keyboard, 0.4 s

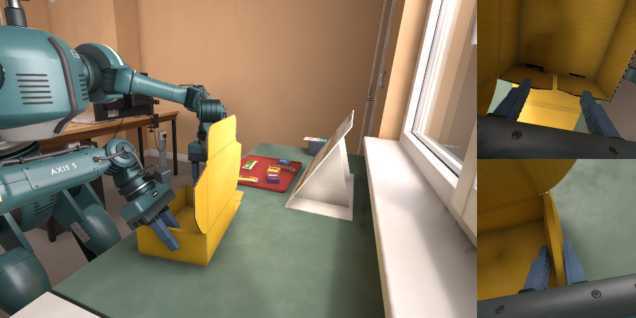R -119 333 479, 56 82 -11, -23 3 -97, 19. L -73 302 703, 0 100 -1, -97 0 24, 69. Base. Camera 380, 1 30 95, 100 -3 0

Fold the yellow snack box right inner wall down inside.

R> d1 r1 w1 z17
